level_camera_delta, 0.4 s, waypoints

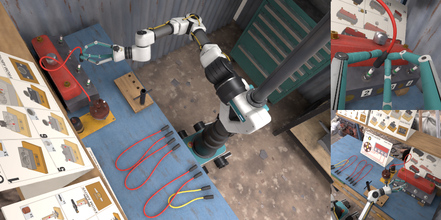R -268 997 690, -99 7 -9, -8 18 98, 9, tips 0 -15 199, 4 7 196, -4 8 196. Camera 1218, 12 91 39, 99 -13 0

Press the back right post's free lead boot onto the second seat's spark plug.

R500501499500500499505t500525491i482485490m518485490
